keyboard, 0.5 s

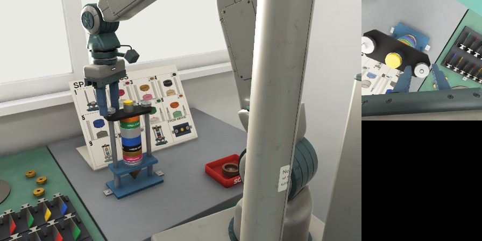R -191 286 774, 0 100 0, -41 0 -91, 39. Camera 541, -1 39 92, 100 1 0

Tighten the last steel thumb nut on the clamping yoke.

> d1 f1 q57
